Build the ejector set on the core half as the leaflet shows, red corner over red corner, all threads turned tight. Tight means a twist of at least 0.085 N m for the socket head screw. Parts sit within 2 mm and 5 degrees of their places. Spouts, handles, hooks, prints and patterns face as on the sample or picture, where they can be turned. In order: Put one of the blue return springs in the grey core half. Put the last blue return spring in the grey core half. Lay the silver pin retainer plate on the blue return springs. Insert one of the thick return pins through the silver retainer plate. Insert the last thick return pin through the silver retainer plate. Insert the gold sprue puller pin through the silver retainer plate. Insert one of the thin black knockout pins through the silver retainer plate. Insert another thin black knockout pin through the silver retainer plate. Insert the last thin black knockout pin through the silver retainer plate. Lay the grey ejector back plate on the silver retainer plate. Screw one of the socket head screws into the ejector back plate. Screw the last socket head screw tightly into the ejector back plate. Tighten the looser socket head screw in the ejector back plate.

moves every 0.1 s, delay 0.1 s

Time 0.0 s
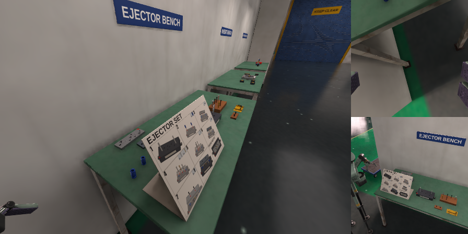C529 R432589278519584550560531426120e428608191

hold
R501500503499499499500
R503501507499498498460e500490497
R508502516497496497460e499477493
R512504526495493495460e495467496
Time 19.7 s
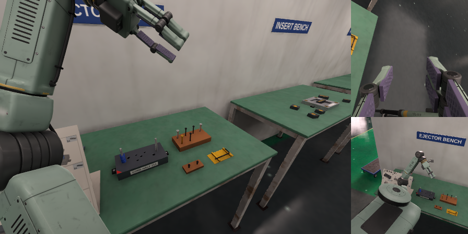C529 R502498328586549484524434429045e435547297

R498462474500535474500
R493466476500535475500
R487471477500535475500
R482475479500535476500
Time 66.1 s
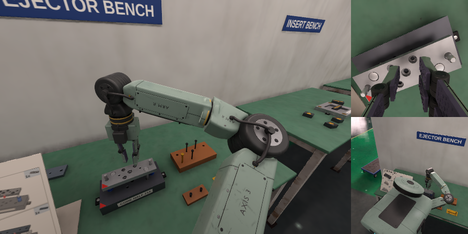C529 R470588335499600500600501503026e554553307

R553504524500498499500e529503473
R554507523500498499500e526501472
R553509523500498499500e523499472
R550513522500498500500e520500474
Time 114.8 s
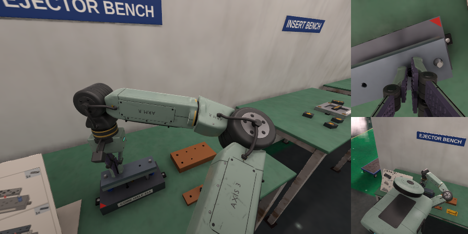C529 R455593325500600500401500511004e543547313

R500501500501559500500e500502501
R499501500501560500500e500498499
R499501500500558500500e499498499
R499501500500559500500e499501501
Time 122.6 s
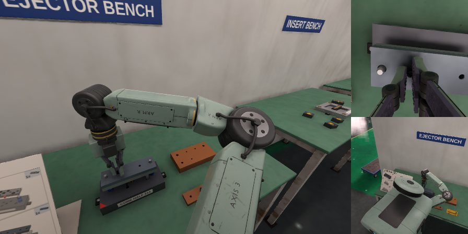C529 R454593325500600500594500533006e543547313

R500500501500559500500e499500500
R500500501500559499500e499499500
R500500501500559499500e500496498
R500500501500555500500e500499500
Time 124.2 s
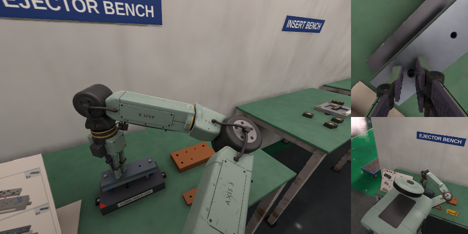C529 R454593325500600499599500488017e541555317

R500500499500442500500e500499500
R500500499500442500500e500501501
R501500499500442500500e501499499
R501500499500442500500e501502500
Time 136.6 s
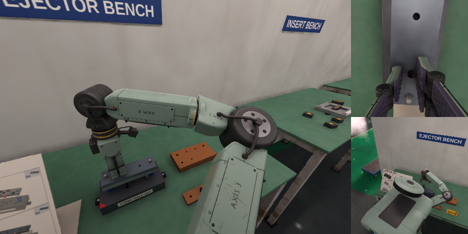C529 R454594326500600500549500413018e543546312

R500487500
R501483500500499500500
R504485500500496500500
R512490500500488500500e507508500
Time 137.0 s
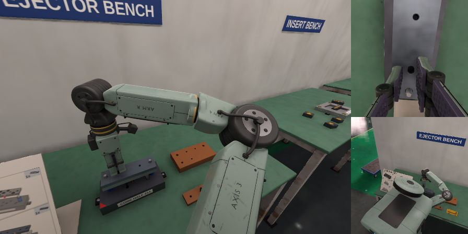C529 R455588326500600500550500414018e543544311

R522495499500477500506e516519500
R536500499500464500500e526526495
R545502498500455499500e535523485
R551503498500449499500e539522477
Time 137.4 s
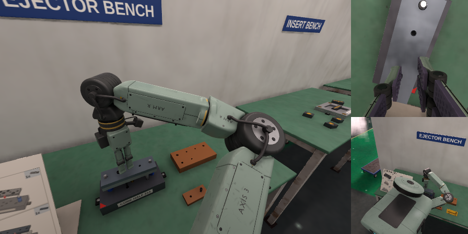C529 R463587325500600500574500432024e549551310

R551504498500448499500e539516470
R552506498500447499500e539508460
R553509498500446499500e538504454
R551514498500447500500e535501448
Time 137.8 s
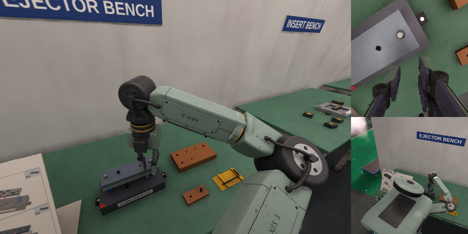C529 R487589324500600500600500508024e569558293

R550521499500447500500e531497443
R550527498500448499500e526498443
R550531498500449499500e522505447
R548531498500451499500e518510453
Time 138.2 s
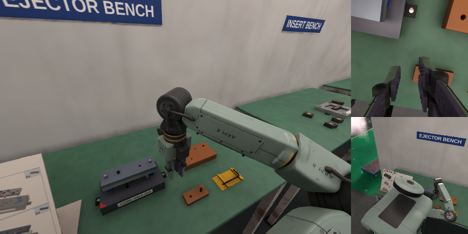C529 R507598323500600500569500573024e580559270

R544530499500454500500e515516460
R534523499500464500500e509509469
R526517499500473499500e506509479
R514508499500485499500e503506490
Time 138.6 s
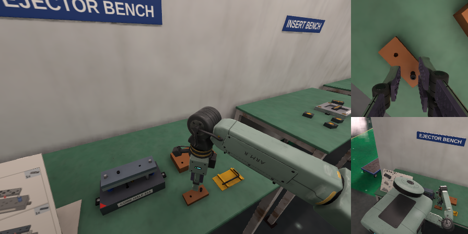C529 R523609323499600500522500598024e585563258

hold
hold
hold
hold
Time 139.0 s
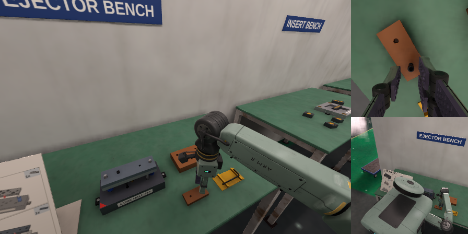C529 R526610323500600500509500600024e585565256

R500502501
R500505501
R500508500
R500510500500500500476
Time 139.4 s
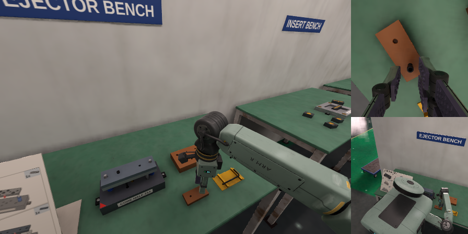C529 R526612323500600500509500600024e585565256

R500509500
R500505500
R500502500
hold
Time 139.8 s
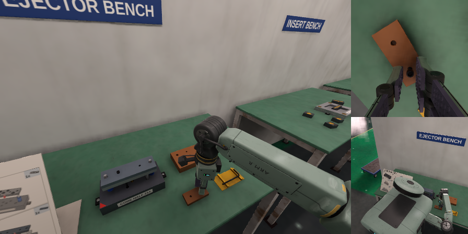C529 R526615323500600500509500600009e586567256

hold
R500495500
R500489500
R500483500501499500500
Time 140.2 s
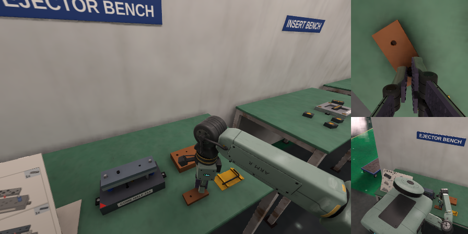C529 R526614323500600500509500600005e586566256

R499481500500498500500
R493479501500491500500
R486478503500482500500e494483511
R476474505500469500500e490476518
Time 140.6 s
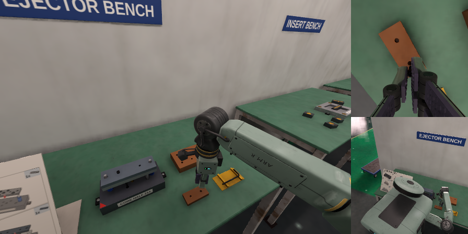C529 R524605323500600500500500600004e584561258

R468470506500459500500e488482530
R461467507500450500500e486492543
R459467507500447500500e482486541
R457472508500444500500e478485542
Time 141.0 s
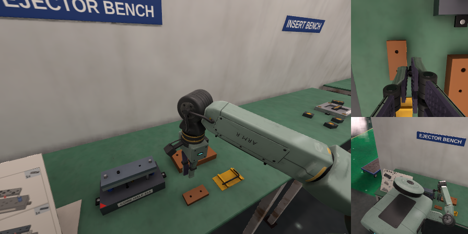C529 R513595325500600501451500587004e580556269

R456479507500443500500e477495546
R456489508499443501500e476499545
R457497508499444501500e475498540
R457501508500444500500e474504541
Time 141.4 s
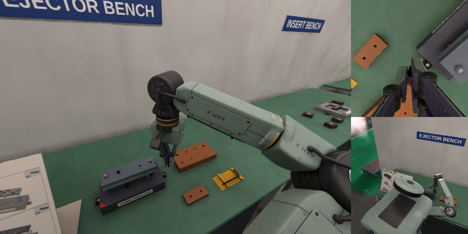C529 R496585328500600500403500526004e571553287

R457503508501444500500e472500536
R462504507500450500500e474500530
R466503506500456501500e475504528
R475502504500468501500
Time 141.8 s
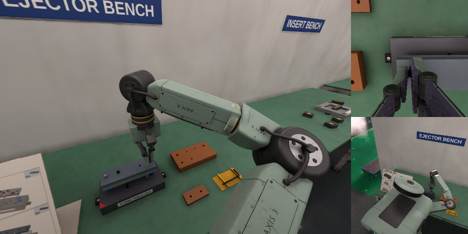C529 R477586332501600499416500445004e557553305

R484502503501479501500
R493501501501490500500
R498500500
hold
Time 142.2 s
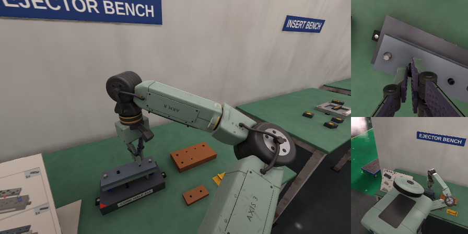C529 R471587333500600500434500425004e553555309

hold
R501501500
R501503500
R500505500
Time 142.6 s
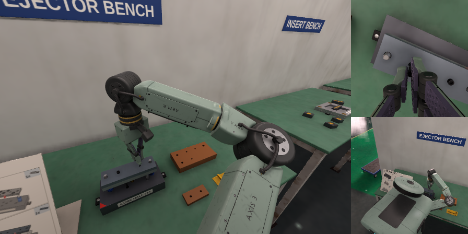C529 R471587333500600500434500425004e553555309

R500506500
R500506500
R500506500
R500506500
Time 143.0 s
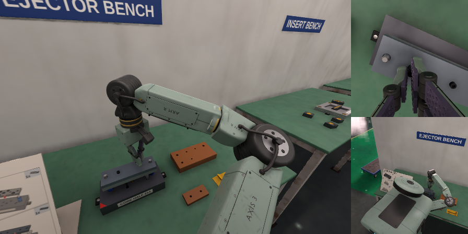C529 R471590333500600500434500425004e554556309

R500506500
R500506500
R500506500
R500504500
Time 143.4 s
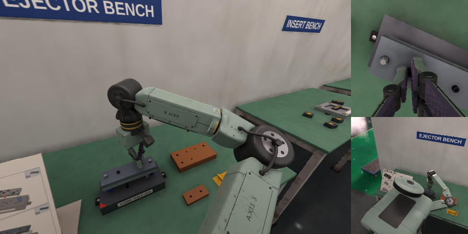C529 R471592333500600500434500425004e554558309

hold
hold
R500501500500518500500
R501501500500537500500e503482489
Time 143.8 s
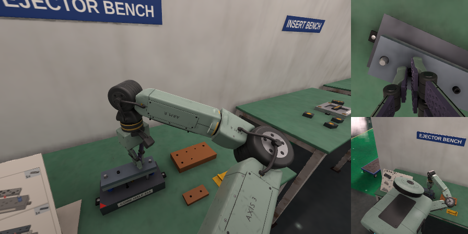C529 R471593333500600500428500430004e554557309

R501501500500551500500
R501501499500556500500
R500501499500559500500e501483489
R500501499500559500500e501490493
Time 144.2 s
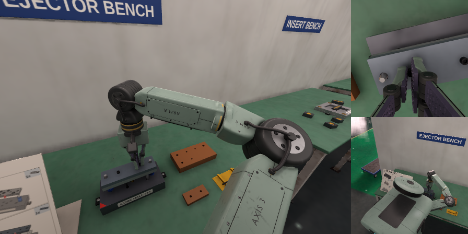C529 R471593333500600500401500489004e555549304

R500501499500559500500e501496497
R500501499500559500500e501502501
R500501500500558500500e500500500
R500501500500559500500e500499499
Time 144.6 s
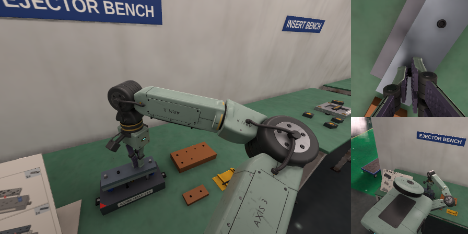C529 R471593332500600500425500566004e555547303

R500501500500559500500e500502501
R500501500500559500500e500506504
R500501500500559500500e500501501
R500501500500558500500e499499500
